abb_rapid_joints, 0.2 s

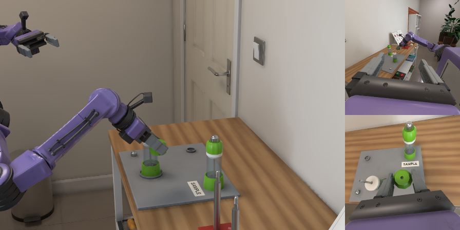R joints 139 111 63 122 43 88 -2, 476 -505 1031, 70 -13 -71, -18 -98 0, 47. L joints 160 80 47 140 8 -32 115, 337 58 1221, 13 -99 -7, -97 -12 -21, 94. Torso joints 691. Camera -171 -1675 1630, 48 80 -35, 86 -51 -1
T_ROB_R: MoveAbsJ [139.5,110.8,62.5,122.1,42.8,87.6,-2.0], vmax, fine, tool0;
T_ROB_R: g_MoveTo 47.3;
T_ROB_L: MoveAbsJ [160.4,79.9,47.1,139.9,7.6,-32.2,115.1], vmax, fine, tool0;
T_ROB_L: g_MoveTo 94.0;
Set_torso [691.3];

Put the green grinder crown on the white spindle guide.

T_ROB_R: MoveAbsJ [141.8,100.3,62.5,124.7,43.5,91.9,7.5], vmax, fine, tool0;
T_ROB_R: g_MoveTo 37.3;
